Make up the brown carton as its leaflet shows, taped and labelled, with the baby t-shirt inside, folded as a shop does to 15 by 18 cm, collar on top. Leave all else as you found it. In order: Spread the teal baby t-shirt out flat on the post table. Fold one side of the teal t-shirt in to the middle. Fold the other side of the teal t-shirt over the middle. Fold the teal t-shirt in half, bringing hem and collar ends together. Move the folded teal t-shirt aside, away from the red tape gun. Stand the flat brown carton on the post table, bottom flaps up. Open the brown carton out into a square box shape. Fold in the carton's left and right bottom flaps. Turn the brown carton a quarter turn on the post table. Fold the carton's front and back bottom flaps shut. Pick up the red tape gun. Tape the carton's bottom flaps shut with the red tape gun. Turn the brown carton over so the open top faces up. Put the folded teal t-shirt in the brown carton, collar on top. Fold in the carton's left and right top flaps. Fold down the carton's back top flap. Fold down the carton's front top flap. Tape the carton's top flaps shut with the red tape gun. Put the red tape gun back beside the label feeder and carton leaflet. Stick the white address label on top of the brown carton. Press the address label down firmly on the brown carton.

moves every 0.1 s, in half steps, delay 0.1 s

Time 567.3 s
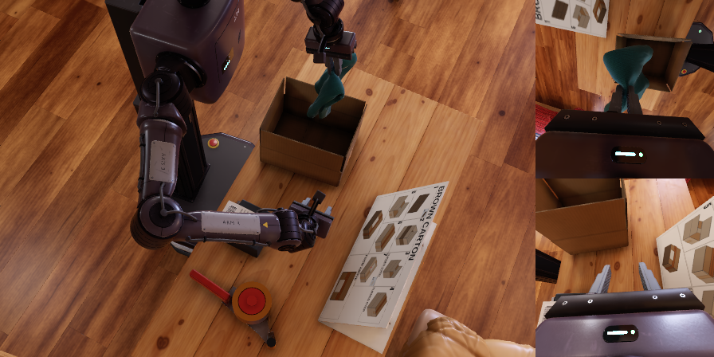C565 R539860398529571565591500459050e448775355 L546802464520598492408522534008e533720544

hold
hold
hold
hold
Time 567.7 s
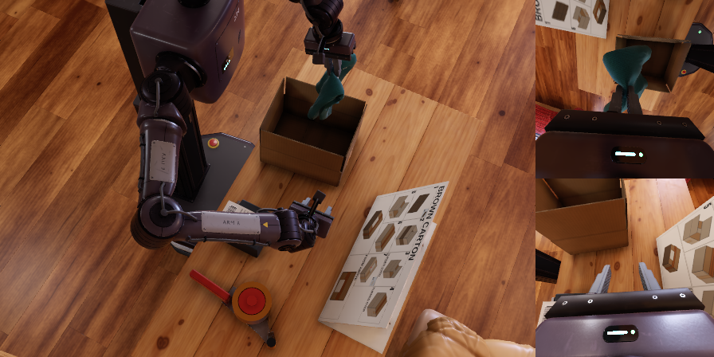C565 R539860398529571564591500459050e448775355 L546802463520598492408522534008e533720543

hold
hold
hold
hold
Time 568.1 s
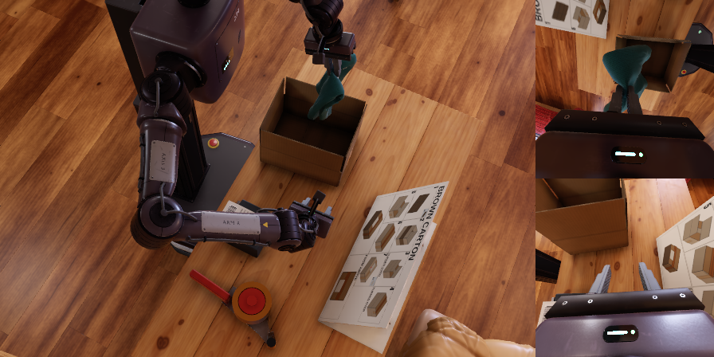C565 R539860398529571565591500459050e448775355 L546802463520598492408522534008e533720544

hold
hold
hold
hold
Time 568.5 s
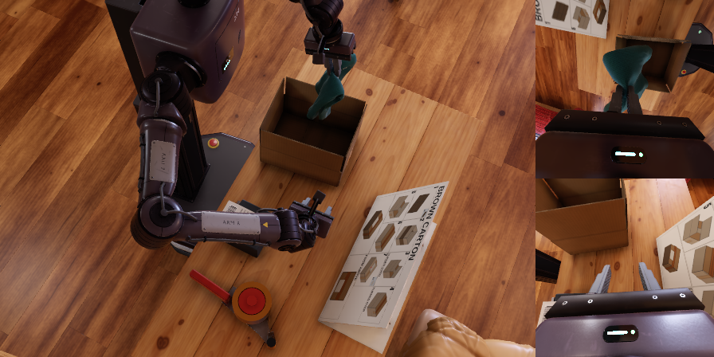C565 R539860398529571565591500459050e448775355 L546802463520598492408522534008e533720544

hold
L499506503501500502500
L499512503
L501522502501500502500
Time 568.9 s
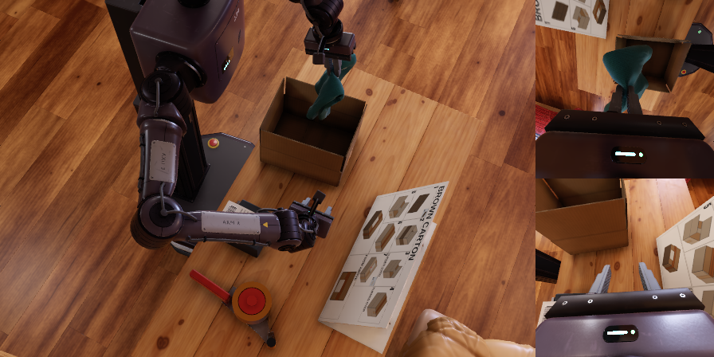C565 R539860398529571564591500459050e448775355 L546803463519598492408521534008e534720543

L501532504501500502500
L503540503501500504500
L503544503501500504500
L503546501501500504500
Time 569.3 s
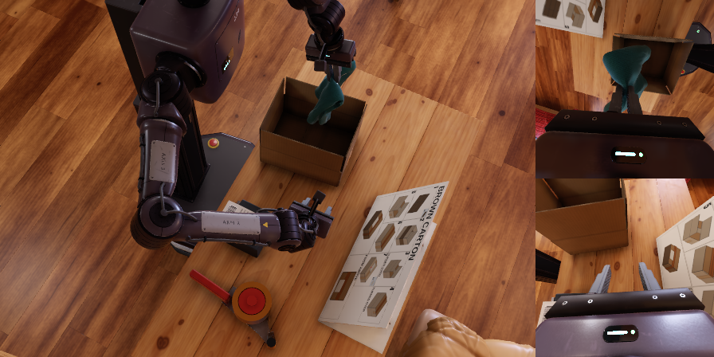C565 R539860398529571564591500459050e448775355 L547810463517598493408518534008e538723541

L503548501501500504500
L504548501501500504500
L504546501501500504500
L503542503501500504500
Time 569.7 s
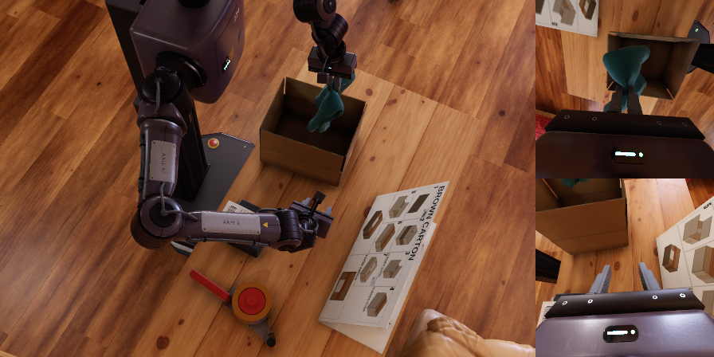C565 R539860398529571564591500459050e448775355 L548820463514599495407515534008e542727538

L503540501499500504500
L504542501499500504500e513518483
L506544500501500504500
L506544500501500504500
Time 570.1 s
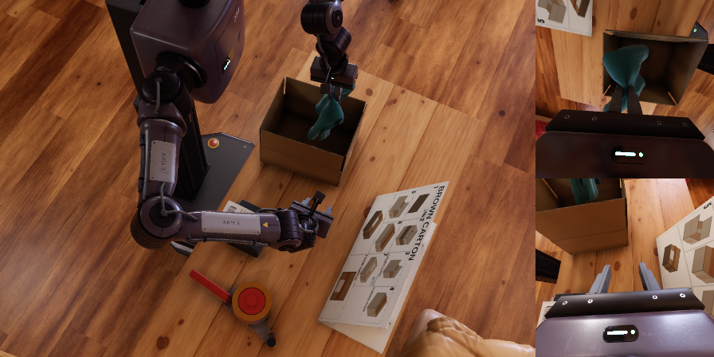C565 R539860398529571564591500459050e448775355 L549831462511599496407512534008e546732534

L504546501499500504500
L506546500499500504500
L506544500501500504500
L504544501502500506500
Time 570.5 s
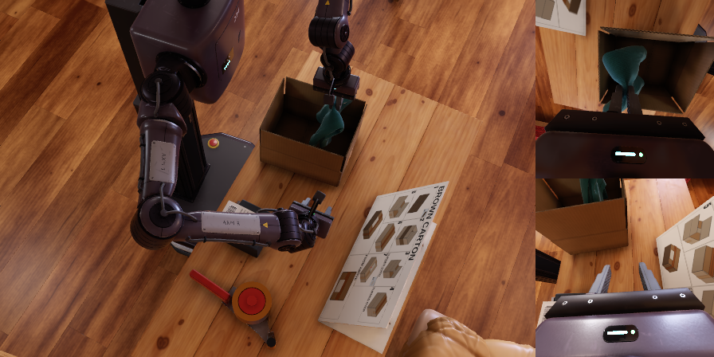C565 R539860398529571564591500459050e448775355 L551841462507600496406508534008e549738531

L504544499500500506500
L506542500499500504500
L504540501499500504500
L503538501501500504500
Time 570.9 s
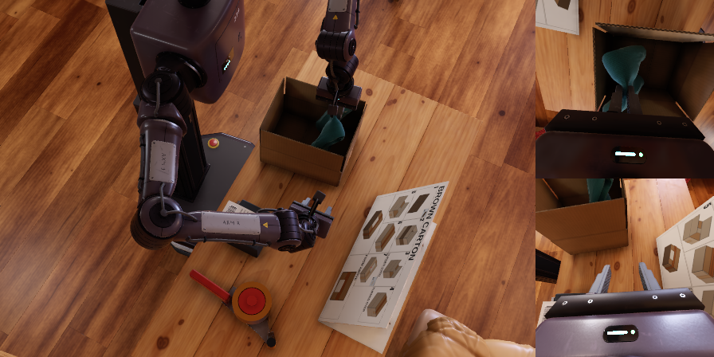C565 R539860398529571564591500459050e448775355 L552851461503600497406504535008e553744528

L503536501501500504500
L500532500
L498530501499500504500
L497528503
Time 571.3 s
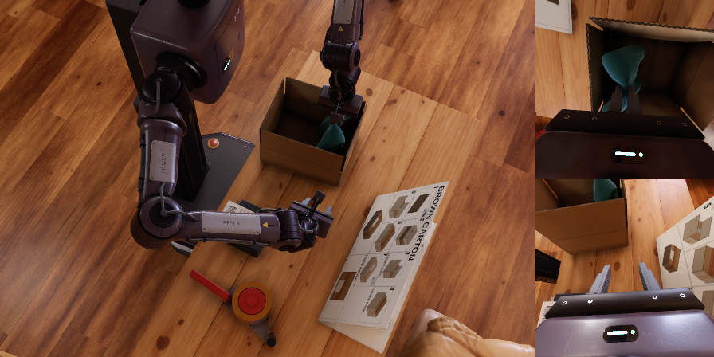C565 R539860398529571564591500459050e448775355 L553859460501600498406501535008e554749525

L496524506499500503500
L491522505499500503500e503512490
L489520506
L486518507501500502500
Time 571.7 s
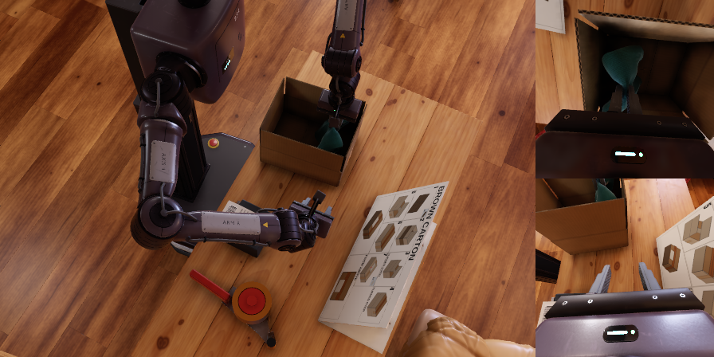C565 R539860398529571564591500459050e448775355 L552865461498600497406499535008e555752524

L486516507
L491510505499500503500
hold
hold
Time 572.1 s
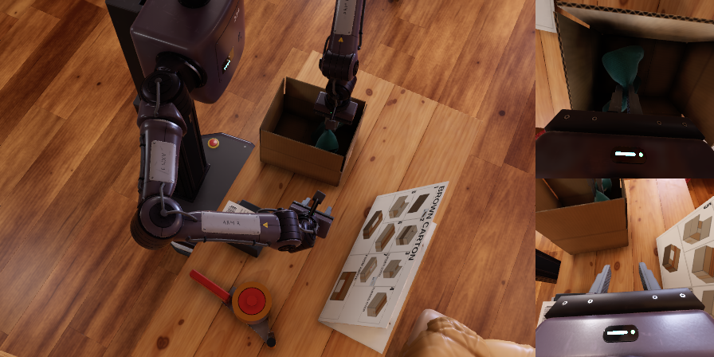C565 R539860398529571565591500459050e448775355 L550868462497600497406498535008e556753524

hold
hold
hold
hold
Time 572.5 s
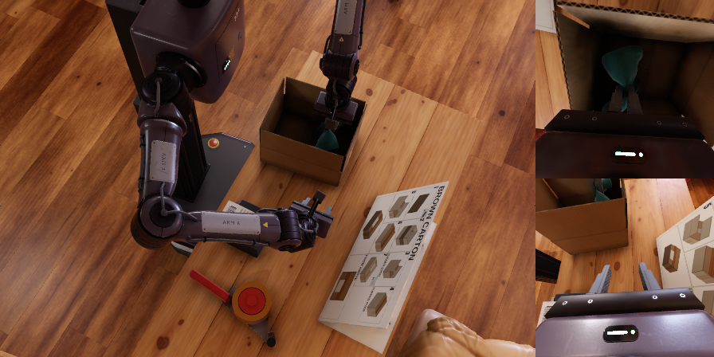C565 R539860398529571565591500459050e448775355 L550868462497600497406498535008e556753524

L501500502
hold
hold
hold
